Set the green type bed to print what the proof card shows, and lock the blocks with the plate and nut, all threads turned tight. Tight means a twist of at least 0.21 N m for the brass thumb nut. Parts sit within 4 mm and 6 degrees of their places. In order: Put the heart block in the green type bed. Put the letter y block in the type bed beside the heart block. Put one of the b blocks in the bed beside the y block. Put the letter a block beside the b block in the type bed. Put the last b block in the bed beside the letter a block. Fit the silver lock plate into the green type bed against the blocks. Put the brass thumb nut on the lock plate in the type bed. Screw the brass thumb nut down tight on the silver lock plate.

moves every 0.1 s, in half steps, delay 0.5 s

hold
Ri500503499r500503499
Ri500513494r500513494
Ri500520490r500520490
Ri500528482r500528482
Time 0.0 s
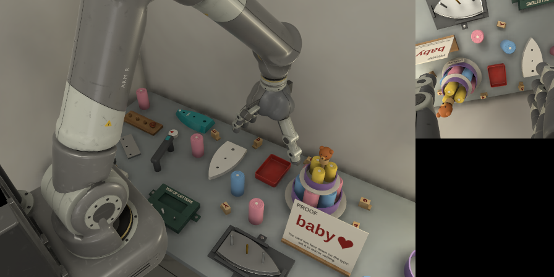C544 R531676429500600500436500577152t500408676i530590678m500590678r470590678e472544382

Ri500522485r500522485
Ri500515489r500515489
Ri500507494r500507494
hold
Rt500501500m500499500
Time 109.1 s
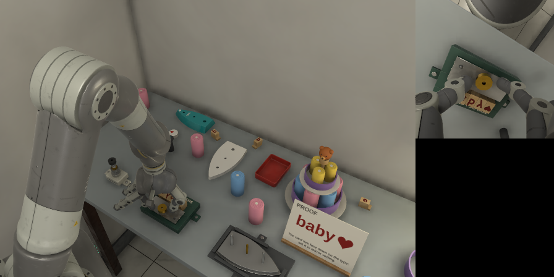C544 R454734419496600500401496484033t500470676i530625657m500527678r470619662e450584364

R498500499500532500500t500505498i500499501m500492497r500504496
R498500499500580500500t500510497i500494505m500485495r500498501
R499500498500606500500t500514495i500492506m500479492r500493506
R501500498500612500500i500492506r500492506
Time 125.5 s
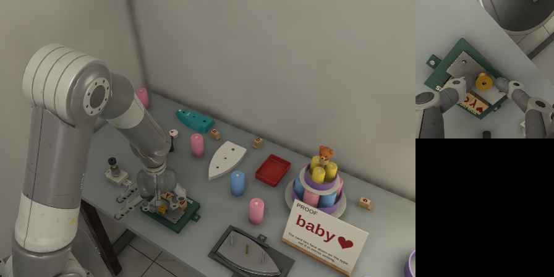C544 R454735419496600499404496474030t500472676i530625657m500526678r470624657e446583366

R501500498500588500500t500514495i500492506m500480492r500492506
R501498498498610499500i500492506r500492506
R501498498498614499500i500492505r500492506
R499498498500612500500i500492505r500492505
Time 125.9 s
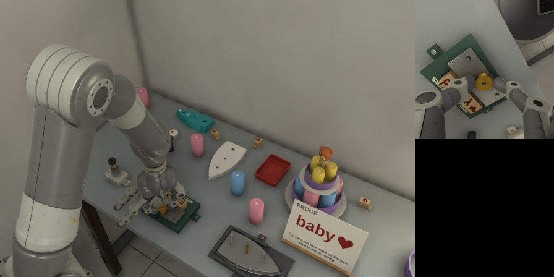C544 R454735419496600499405496469025t500474676i530622659m500522677r470623658e446583366

R499498498500612500500i500492505r500492505
R499498498500610500500i500492505r500493504
R499498498500610500500t500513496i500492505r500492504
R499498498500608500500i500491504
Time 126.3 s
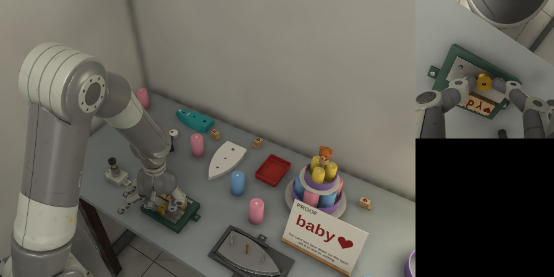C544 R454735419497600501410496543023t500475675i530611667m500521677r470613667e441582368

R499498498498606499500m500480493r500494503
R497498497498606499500i500495502r500494503
R496498499500606500500e459500517
R498498499500608500500
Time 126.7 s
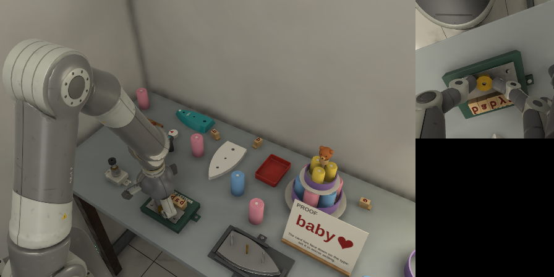C544 R454735419498600504463496593023t500475675i530603672m500521677r470605672e435581370

R498498499498608499500
R498498499498610499500
R498498499501614498500
R498498499501616498500
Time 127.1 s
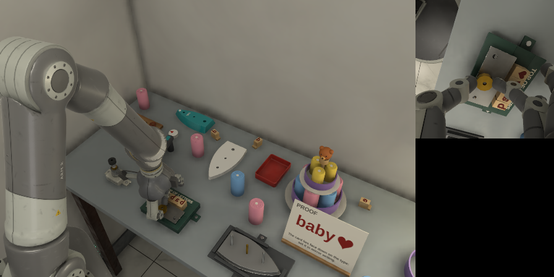C544 R454735419502600503551496586023t500476675i530595676m500522677r470596676e427581373

R498498499500616500500
R500498500500616500500
R500498500500618500500
R499498502500618500500
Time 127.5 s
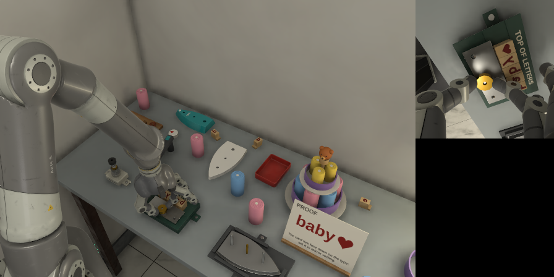C544 R454735419503600501596497529023t500476675i530595676m500522677r470595676e419582377

R500498500500616500500
R500498500500610500500t500510497m500484494
R500498500500572500500t500504499m500494498
R500496500500522500500t500499500m500501500
